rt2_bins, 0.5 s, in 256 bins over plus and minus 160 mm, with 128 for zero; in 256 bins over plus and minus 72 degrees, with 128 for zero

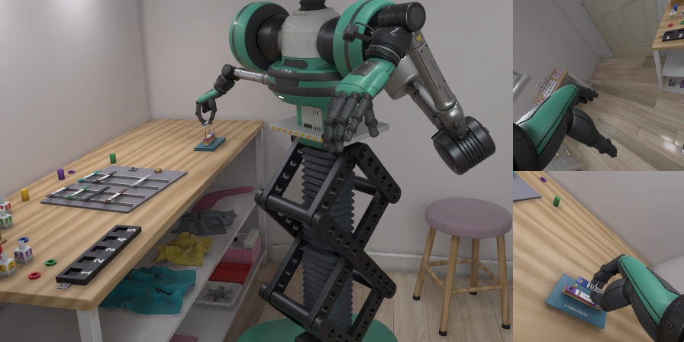R -114 -755 106, 2 -4 -100, 60 -80 4, 9, tips 15 33 124, 24 57 126, 6 58 125, -10 42 56, -22 41 52. L 321 404 333, 0 0 -100, -100 0 0, 96, tips 15 12 123, 21 -106 124, 4 -106 125, -13 -107 122, -28 -104 102. Base. Camera 1012 1027 576, -58 -75 -31, -79 62 -4

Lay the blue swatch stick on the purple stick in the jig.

0 127 129 118 128 128 129 255 128 128 128 128 128 128 128 128 128 128 128 128 128 128 128 128 128 128 128 128 128 0 128 128 128 128 128 128 128 128 128 128 128 128 128 128 128 128 128 128
